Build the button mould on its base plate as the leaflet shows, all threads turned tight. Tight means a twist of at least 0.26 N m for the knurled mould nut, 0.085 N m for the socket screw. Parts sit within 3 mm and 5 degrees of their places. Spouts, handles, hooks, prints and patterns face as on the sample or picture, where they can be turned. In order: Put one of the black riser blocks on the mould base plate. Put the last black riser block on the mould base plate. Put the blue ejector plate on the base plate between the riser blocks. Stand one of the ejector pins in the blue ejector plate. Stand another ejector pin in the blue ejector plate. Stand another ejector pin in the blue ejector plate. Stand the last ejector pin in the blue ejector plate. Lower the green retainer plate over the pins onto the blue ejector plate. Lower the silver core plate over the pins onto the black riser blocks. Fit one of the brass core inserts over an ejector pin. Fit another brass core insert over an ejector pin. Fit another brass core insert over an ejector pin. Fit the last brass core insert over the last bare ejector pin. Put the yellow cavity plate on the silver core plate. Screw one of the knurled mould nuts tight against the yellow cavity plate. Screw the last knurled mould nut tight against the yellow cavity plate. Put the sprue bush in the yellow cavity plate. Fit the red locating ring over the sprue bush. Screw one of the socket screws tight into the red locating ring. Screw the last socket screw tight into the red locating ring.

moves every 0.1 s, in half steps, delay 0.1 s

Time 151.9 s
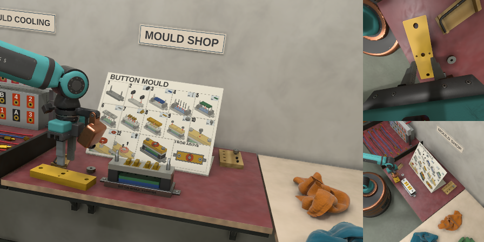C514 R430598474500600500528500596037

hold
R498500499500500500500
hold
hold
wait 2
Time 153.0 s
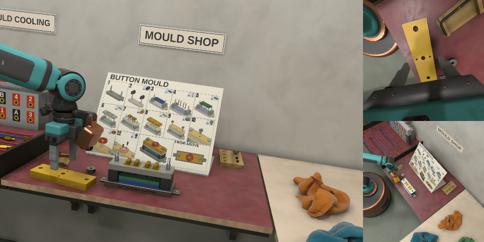C514 R430599474500600500528500596078

hold
R499500498
R499514498
R499530498
R498544499
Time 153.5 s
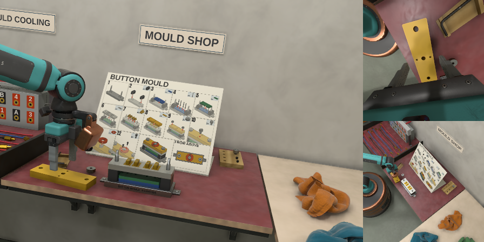C514 R430600474500600500528500596078

R498552499
R498548499
R499536498
R500522500
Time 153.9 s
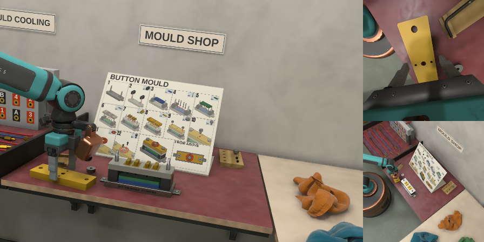C514 R429608474500600500528500596078

hold
hold
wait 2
R499498498502500499460
R499498498500500500460
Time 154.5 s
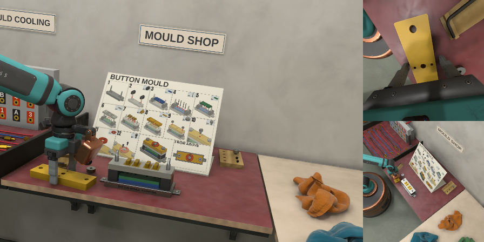C514 R430610474500600500528500596078

R498498499500500500460
R498498499500500500460
R498498499500500500490
R499498498500500500490
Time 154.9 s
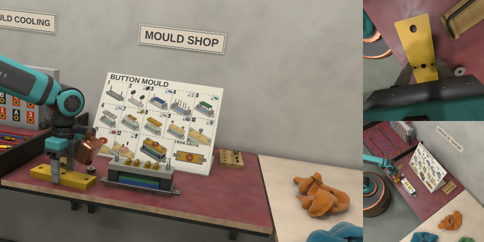C514 R429610474500600500528500596058

R499498498500500500490
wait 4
R498476501
R498452501
R500414500
R501384498
R516362499
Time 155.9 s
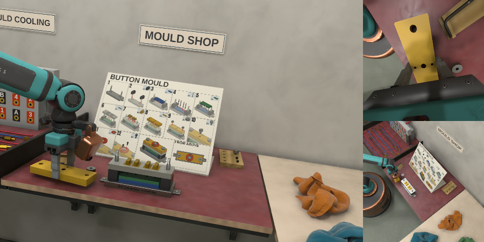C514 R429603474500600500528500596058

R535358498500498500500
R567376501500494500500
R598404500500492500500
R625438502500490500500
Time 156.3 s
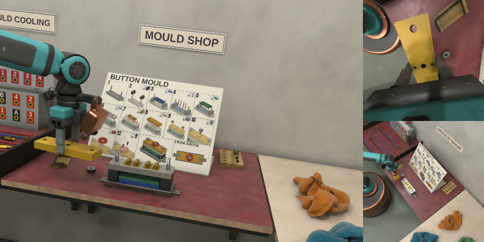C514 R434585474500600500527500596058

R639464502500490500500
R647480501500490500500
R648488501500490498500
R650494501500490498500
